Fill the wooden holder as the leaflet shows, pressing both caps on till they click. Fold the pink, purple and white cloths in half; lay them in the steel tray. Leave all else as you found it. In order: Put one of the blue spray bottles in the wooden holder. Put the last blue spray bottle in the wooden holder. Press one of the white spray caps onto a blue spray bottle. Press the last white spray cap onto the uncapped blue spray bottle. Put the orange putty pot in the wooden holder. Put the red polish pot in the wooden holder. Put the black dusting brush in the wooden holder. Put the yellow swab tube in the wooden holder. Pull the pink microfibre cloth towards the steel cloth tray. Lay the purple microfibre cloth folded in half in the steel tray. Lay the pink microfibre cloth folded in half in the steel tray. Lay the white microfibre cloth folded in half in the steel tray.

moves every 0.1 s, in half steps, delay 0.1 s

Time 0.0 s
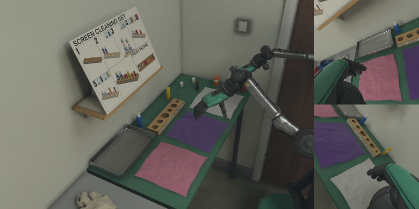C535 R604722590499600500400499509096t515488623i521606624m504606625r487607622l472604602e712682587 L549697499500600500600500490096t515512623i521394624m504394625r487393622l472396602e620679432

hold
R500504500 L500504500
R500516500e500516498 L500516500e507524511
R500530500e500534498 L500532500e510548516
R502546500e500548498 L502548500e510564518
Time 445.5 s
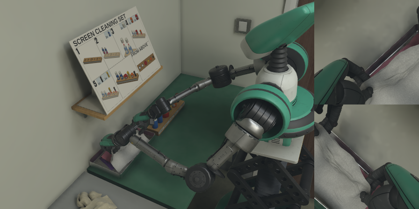C535 R468744532487599505407486534000t518545622i524557625m505556625r490543556l478542551e570690566 L439742496490599508576513436000t517455622i523442625m506447624r490457556l478458551e530713430

R493508504 L489512507498500500500
R495508503 L491512506
R495508503 L493508506
R497508503 L495508503
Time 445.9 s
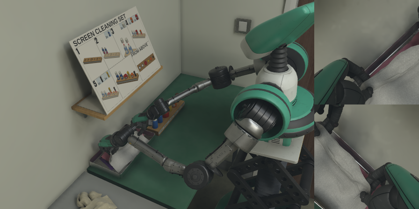C535 R466747533488599505407487534000t518545622i524557625m505556625r490543556l478542551e569691564 L437745498490599508576512436000t517455622i523442625m506447624r490457556l478458551e529712433

R497506503498500499500 L495506503
R499504502 L497506503500500498500
R498500500500500500500 L499504502
R500500500
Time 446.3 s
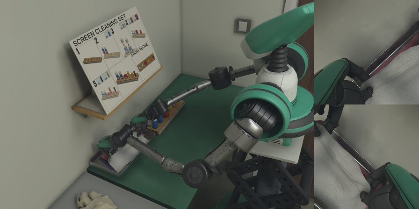C535 R465748533489599504407488534000t518545622i524557625m505556625r490543556l478542551e569691563 L436747499491599507576512436000t517455622i523442625m506447624r490457556l478458551e528712434

hold
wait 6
R498500500 L498498500
R495500503 L494498501
R493498504 L493500504
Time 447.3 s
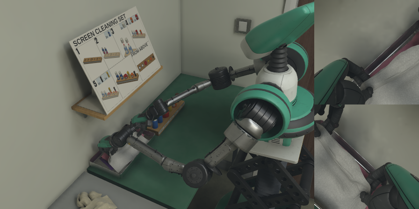C535 R465748533489599504407488534000t517545622i524557625m505556625r490543556l478542551e569691563 L436747499491599507576512436000t517455622i523442625m506447624r490457556l478458551e528712435

R491498504 L491500506500500502500
R489500507 L489500507
R489500507 L489500507
R489500507 L491500506
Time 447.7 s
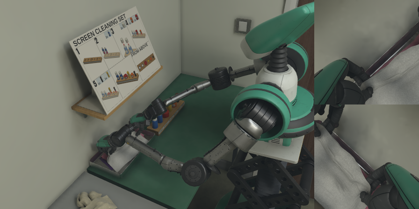C535 R463748535489599504407488534000t518545622i524557625m505556625r490543556l478542551e568690561 L434747500490599507576512436000t517455622i523442625m506447624r490457556l478458551e527711437

R489500507 L491500506
R491500504 L493502504
R495500503 L495500503
hold
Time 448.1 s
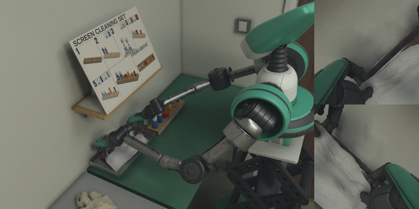C535 R461748535489599504407488534000t517545622i524557625m505556625r490543556l478542551e567689559 L432747501490599508576512436000t517455622i523442625m506447624r490457556l478458551e526711438

hold
R500498500 L500500500
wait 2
R498500500
R497498503 L498498500502500500500
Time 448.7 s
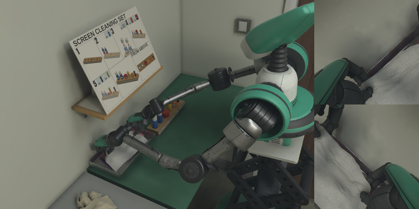C535 R461748536489599504407488534000t517545622i524557625m505556625r490543556l478542551e567689558 L432747501490599508576512436000t517455622i523442625m506447624r490457556l478458551e526711439

R495498503500500502500 L496498501
R493498504 L495498503
R493500504500500502500 L495498503500498502500
R491498504499500504500 L495498503
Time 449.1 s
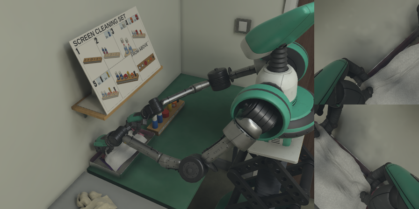C535 R459748536488599505407487534000t517545622i524557625m505556625r490543556l478542551e567689557 L431747501490599508576513436000t517455622i523442625m506447624r490457556l478458551e525710439

R491498506 L495500503502500501500
R491498506500500502500 L495500503
R491500506 L495498503502500501500
R493500506502500501500 L495498503
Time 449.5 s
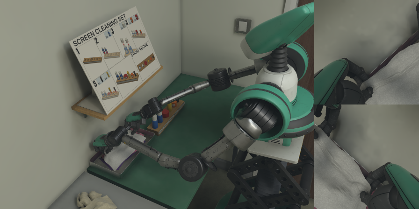C535 R457748538486599505407485534000t517545622i524557625m505556625r490543556l478542551e566688555 L430747502489599510576514437000t517455622i523442625m506447624r490457556l478458551e525710440

R495500503 L496500501500500502500
R495498503500500502500 L498500500
hold
L498498500
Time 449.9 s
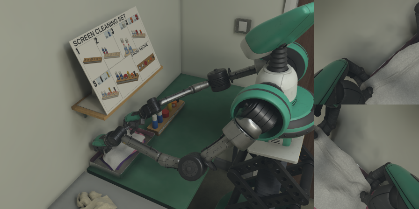C535 R456748538485599505407485534000t517545622i524557625m505556625r490543556l478542551e566688554 L429747502488599510576515437000t517455622i523442625m506447624r490457556l478458551e525710441

hold
hold
R502498500 L502498500
R502494500 L502494501
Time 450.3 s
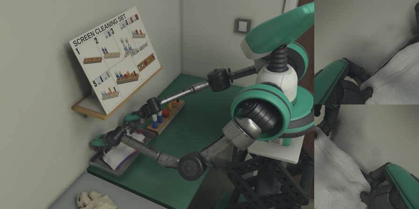C535 R456748538485599505407484534000t517545622i524557625m505556625r490543556l478542551e566688554 L429747502488599510576515437000t517455622i523442625m506447624r490457556l478458551e525710441

R502492501 L504492501
R503490503 L504490501
R505490503 L504492501
R505488503 L504490501500500502500
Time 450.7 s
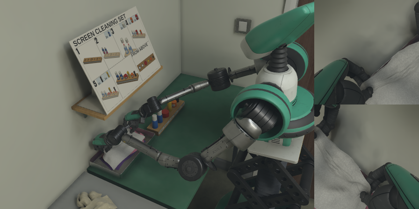C535 R456746539485599505407484534000t517545622i524557625m505556625r490543556l478542551e566688556 L430745503488599510576515437000t517455622i523442625m506447624r490457556l478458551e525710440

R505490505 L507492503
R507494504e503494520 L509494502
R511496504500498500500e503496522 L509498504
R512498507e506502525 L512500505
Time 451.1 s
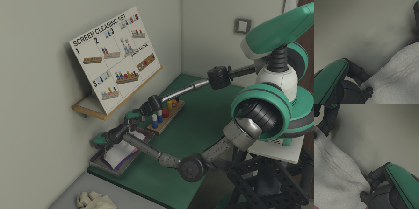C535 R458745540485599505407484533000t517545622i524557625m505556625r490543556l478542551e567687560 L431744503487599510576516437000t517455622i523442625m506447624r490457556l478458551e526710439

R514500507 L514500507
R514502507 L514500505
R509498504 L509498504
R505500503 L507500503
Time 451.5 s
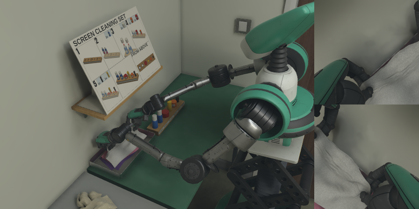C535 R460745541485599505407484533000t518545622i524557625m505556625r490543556l478542551e568688565 L433744505487599510576516437000t517455622i523442625m506447624r490457556l478458551e527712439

R500504502 L502504501
R500508502 L500506502
R500510502 L500508502
R498508500 L500508500
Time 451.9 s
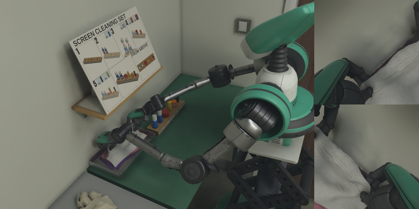C535 R460746541485599505407484533000t517545622i524557625m505556625r490543556l478542551e568689565 L434745505488599510576516437000t517455622i523442625m506447624r490457556l478458551e527712439

R498508500 L500508500
R500506500 L500506500
R500504500
hold
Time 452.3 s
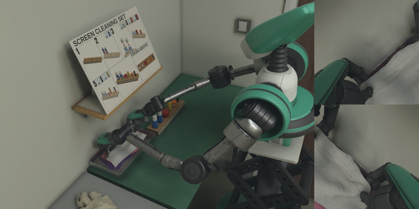C535 R460748541485599505407484533000t517545622i524557625m505556625r490543556l478542551e568689564 L434747505487599510576516437000t517455622i523442625m506447624r490457556l478458551e527712439

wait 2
L500498498
R499498496 L499498496
R499498494 L496498493
R496498493 L496500493
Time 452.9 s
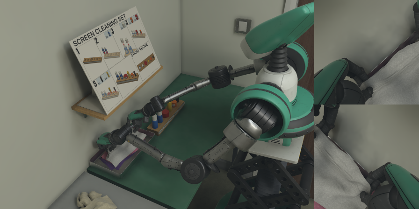C535 R460747541485599505407484533000t517545622i524557625m505556625r490543556l478542551e568689563 L434747504487599510576516437000t517455622i523442625m506447624r490457556l478458551e527712439

R496500493500502500500 L496500491
R495500489 L496500491500502498500
R497498486 L495500489
R495498489 L495498489
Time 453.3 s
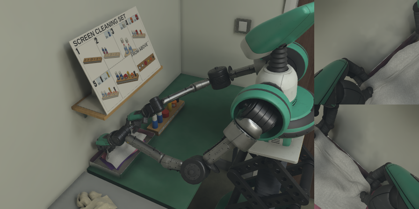C535 R459748539485599505407484534000t517545622i524557625m505556625r490543556l478542551e567689560 L433747503488599510576515436000t517455622i523442625m506447624r490457556l478458551e527711438

R495498489 L495498489
R495500487 L495500487
R495500489 L495500487
R495502489 L495502489
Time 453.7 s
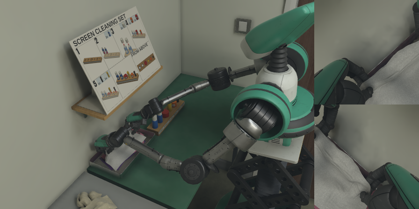C535 R458747537485599505407484534000t517545622i524557625m505556625r490543556l478542551e567688557 L432747501488599510575515436000t517455622i523442625m506447624r490457556l478458551e527711438

R496502491 L496502491
R498502490 L496500493
R498500492 L497500495
R499500496 L497500497
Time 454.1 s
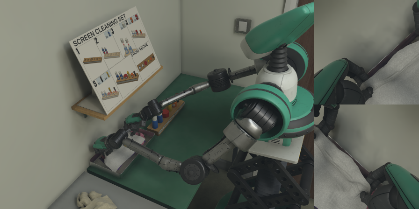C535 R457748534485599505407484534000t517545622i524557625m505556625r490543556l478542551e566688553 L431747498488599510576515436000t517455622i523442625m506447624r490457556l478458551e526711437

hold
hold
hold
R499498496 L499498496
R496500493 L498498492
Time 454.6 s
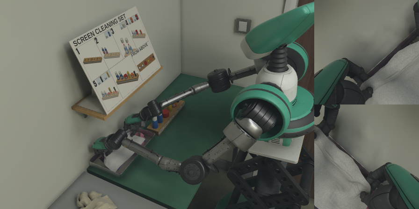C535 R457748534485599505407484534000t517545622i524557625m505556625r490543556l478542551e566688553 L430747498488599510576515436000t517455622i523442625m506447624r490457556l478458551e526711437

R496500491 L496500491
R497502495 L496502493
R497500497t499507497i498493498m500494497r500499502l500499501 Lt499493497i499508497m500503498r500501502l500501501
R496498501t498497501i499498499m501499499r500499504l501498505 L498498500t498503501i500503499m500498500r500501504l501501503
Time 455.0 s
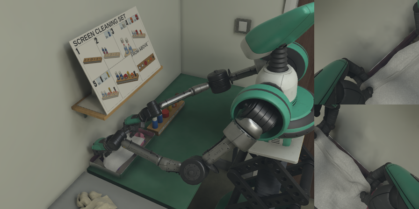C535 R456748533485599505407484534000t517545622i524557625m505556625r490543556l478542551e565687550 L429748496488599510575515436000t517455622i523442625m506447624r490457556l478458551e526710436

Rt498485502i500508500m501509500r500496507l501498506 Lt498514502i500495500m500490501r500502508l501502507
R497498503t498489502i500503500m501504500r500498508 L499498502t497512503i500498500m500494502r500501505l501502506
R496498501t498486502i500508501m500509501r500499505 L499498502t498515502i500492501m500490502
R496496501t499495501i500503500m500503500r500501503l500500502 L497498503t499505501i500497500m500497501r500500502l500501502
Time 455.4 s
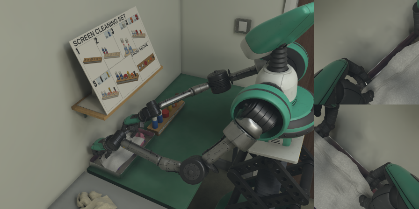C535 R455748533485599505407484534012t516535624i524561625m506561625r490540563l479540556e565687548 L429748496488599510576515436010t515465624i523440625m506440625r490459563l479460557e526710437

R497496503t500492500i500508500m500507500r500500502 Lt500507500i500492500m500493500l500500502
Rt500499500i500502500m500501500r500500501l500500502 L499498502t501500500i500499500m500499500r500500502
R497498503t500494500i500506500m500506500 L499498502t500506500i500494500m500494500r500500502
R496496501t500498500i500502500m500502500 Lt500502500i500499500m500499500
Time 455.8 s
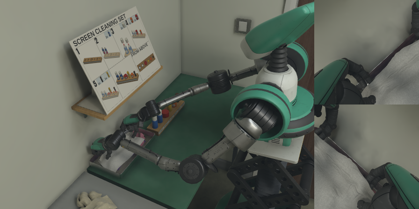C535 R455748533485599505407484534025t515527624i524567625m506567625r490540566l478540559e565686546 L428747497488599510576515436023t515472625i523434625m506434626r490459565l478461560e525710438

R496496501t500492500i500507500m500508500l500499501 L498498500t500507500i500493500m500493500r500501501
Rt500498500i500502500m500502500 L498498500t500501500i500499500m500499500
R499498502t500493500i500506500m500506500 L498498500t500506500i500494500m500494500
R497498503t500490500i500510500m500509500e499488494 L498498500t500509500i500491500m500491500
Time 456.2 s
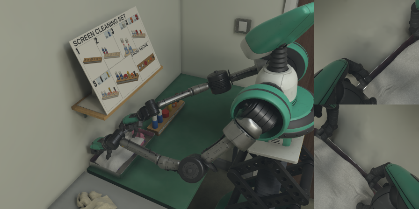C535 R454747534485599505407484534036t515522624i524572625m506573625r490540566l478539560e565685545 L428747497488599510576515436033t515477625i523429625m506429626r490460566l478461560e525709438

R499498502t500487500i500513500m500513500e497488497
hold
Rm500505500
hold
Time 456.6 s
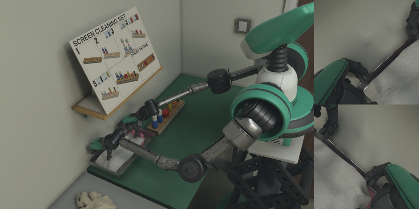C535 R453747534485599505407484534061t515509624i524585625m506585625r490540566l478539560e564683544 L428747497488599510576515436050t515485625i524420625m506420626r490460566l478461560e525709438

R500498500
hold
L500498500
R500494500 L500492502
R499488502 L500486502
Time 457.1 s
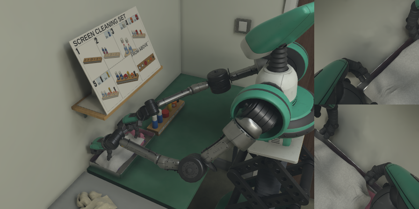C535 R453747534485599505407484534062t515508624i524586625m506586625r490540566l478539560e564683544 L428747497488599510576515436051t515486625i524420625m506420626r490460566l478461560e525709438

R499484504 L500482500
R499482506 L500480500
R501478506 L500478500
R501474504 L500476500500498502500
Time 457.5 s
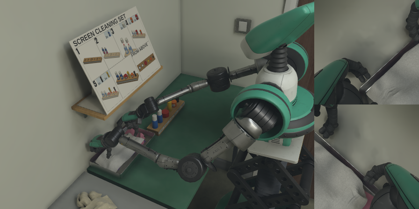C535 R453743535485599505407484534062t515508624i524586625m506586625r490540566l478539560e564682548 L428743498488599510575515436051t515486625i524420625m506420626r490460566l478461560e524708438

R503472503500500502500 L504472499
R504470501 L507470496502500501500
R510468500500500502500 L512468491502500501500
R517464494501500504500 L518468488503500503500
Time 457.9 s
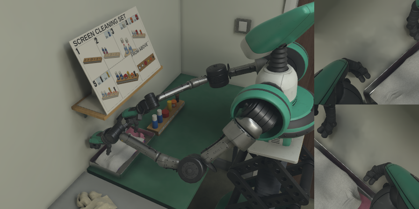C535 R454738535484599506407483534062t515508624i524586625m506586625r490540566l478539560e564681553 L428738497487599511576517437051t515486625i524420625m506420626r490460566l478461560e524708437

R522466491501500504500 L523468486503500503500
R526470488501500504500 L529472485503500503500
R529474485501500504500e508488541 L532476480503500503500
R535476483503500505500 L538480479505500503500
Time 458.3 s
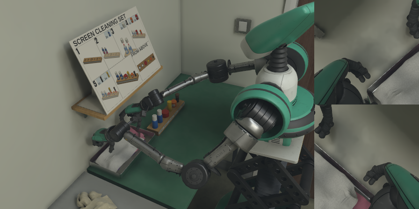C535 R459731533481598507408479534062t515508624i524586625m506586625r490540566l478539560e566680565 L434731494484598513575521437051t515486625i524420625m506420626r490460566l478461560e528710429

R542478480503500505500 L543482473505500505500
R548480476501500506500 L547484472505500505500
R550482476501498506500 L551488472505500505500
R550488476503498505500 L553490471505500505500
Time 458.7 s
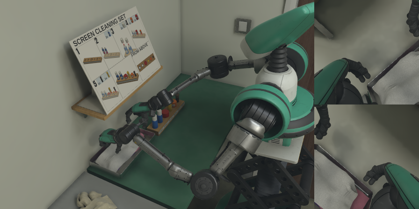C535 R467727529476597508409475533062t515508624i524586625m506586625r490540566l478539560e567679571 L442728489480597516574525438051t515486625i524420625m506420626r490460566l478461560e534712421

R550492476503500505500 L551494472
R550496476503500505500e508500519 L549496472503500503500
R548498478501500504500e508498515 L547500474503500503500
R547498481501500504500 L547500474503500503500
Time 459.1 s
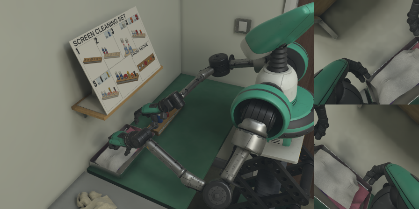C535 R479726524472595510410470532062t515508624i524586625m506586625r490540566l478539560e570679577 L454726483477595519573530439051t515486625i524420625m506420626r490460566l478461560e546713410

R546498479501500504500 L545500475503500503500
R545500481503500503500 L545502475503500503500
R543498482503500503500 L542500478503500503500
R541498484503500503500 L541500480503500503500
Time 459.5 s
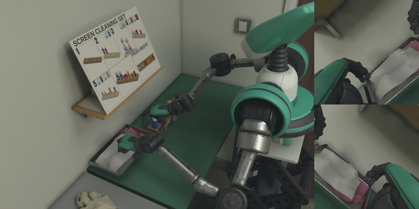C535 R488725520468594511411467532062t515508624i524586625m506586625r490540566l478539560e572681579 L463726478474594521572534440051t515486625i524420625m506420626r490460566l478461560e556714404

R538500485501500504500e501500506 L539500481
R536500487501500504500 L535500482502500501500
R532498488 L531500484502502501500
R528498489502500501500 L528500487502502501500
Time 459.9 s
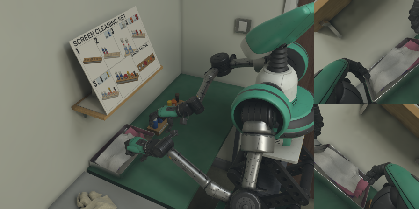C535 R495725517466593512412464532062t515508624i524586625m506586625r490540566l478539560e572681581 L470726475472593523572536440051t515486625i524420625m506420626r490460566l478461560e565715401

R524500490 L524500488502500501500
R520500491500500502500 L520500491
R511500495 L511500493
R504500499
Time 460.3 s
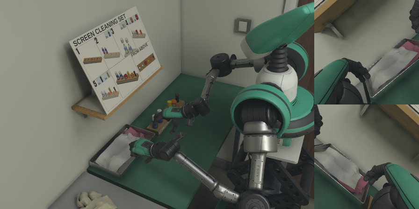C535 R499725516464593512413462532062t515508624i524586625m506586625r490540566l478539560e573682581 L474726473471593524571538441051t515486625i524420625m506420626r490460566l478461560e571716400

L500500500
hold
Rt500498500i500502500m500502500 Lt500502500i500498500m500499500
R504498499t500492500i500508500m500508500 L503498497500500502500t500508500i500493500m500493500
R510496498t500487500i500513500m500513500 L505496495t500513500i500488500m500488500
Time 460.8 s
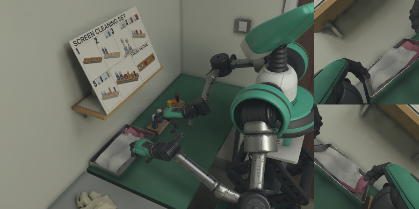C535 R499725516465593512413463532064t515507624i524587625m506587625r490540566l478539560e573682581 L474727473471593524571538441052t515487625i524419625m506419626r490460566l478461560e571716400

R514494499t500483499i500515500m500516500 L508496492t500517500i500484500m500484500
R516494498502500501500t501486499i500513499m500514500 L511494487t500517499i500485500m500483499
R518494498m500508500 L513494485t501514498i500489499m500485499
R520492497 L513492485500500502500i500492498
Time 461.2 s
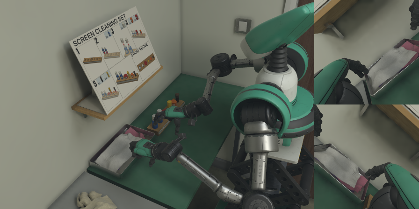C535 R502724515464592513413462531096t515490623i524604625m506605626r490540566l478539560e573682581 L476725470471592524571538441091t515506624i524400626m506400626r490460566l478461560e574715399

R522492499t500499500e501494504 L515492484i500495499
R524492498500500502500e501492504 L514492482t500502500m500499500
R526492496 L516492482
R526492496 L516492482502500501500
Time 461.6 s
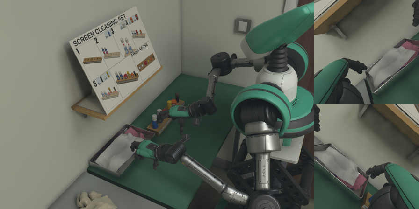C535 R507723515463592513414461531096t515488623i524606624m507606626r490540566l478539560e574681582 L479724467470592525571539441096t515512623i524394624m506394625r490460566l478461560e579714398

R524492496 L514492482
R522492497500500502500 L515492484
R518492498 L513492487
R518494498 L511494487
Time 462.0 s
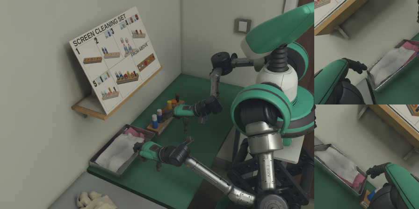C535 R511721514462592513414460531096t515488623i524606624m507606626r490540566l478539560e574682583 L482723464469591526570540441096t515512623i524394624m506394625r490460566l478461560e583714398

R514494499 L508496490
R510496498 L506496492
R506498499 L503498495500500502500
R502500500502500500500
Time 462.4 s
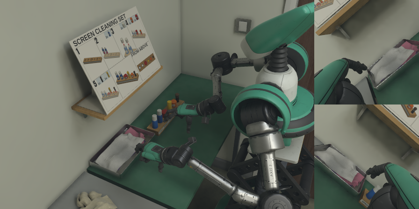C535 R514720514462592514414460531096t515488623i524606624m507606626r490540566l478539560e574682583 L484722462469592526570540441096t515512623i524394624m506394625r490460566l478461560e585713397

hold
hold
R500498500
hold
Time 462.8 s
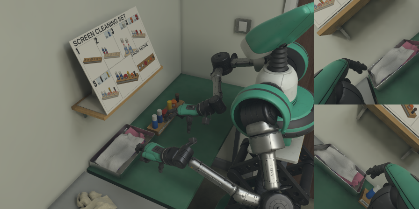C535 R514720514462591514414460531096t515488623i524606624m507606626r490540566l478539560e574682583 L484722461468591526570541442096t515512623i524394624m506394625r490460566l478461560e586713397

hold
hold
hold
hold
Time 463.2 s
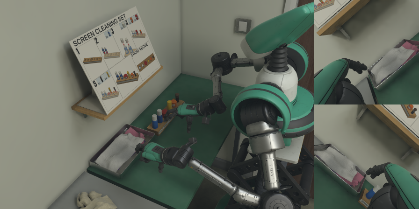C535 R514720514462591514414460531096t515488623i524606624m507606626r490540566l478539560e574682583 L484722462468591526570541442096t515512623i524394624m506394625r490460566l478461560e586713397

hold
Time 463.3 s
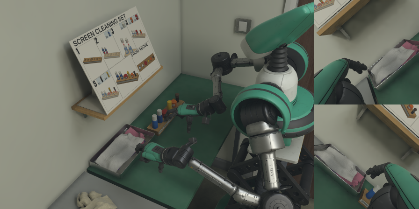C535 R514720514462591514414460531096t515488623i524606624m507606626r490540566l478539560e574682583 L484722462468591526570541442096t515512623i524394624m506394625r490460566l478461560e586713397

hold
hold
hold
hold
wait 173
done
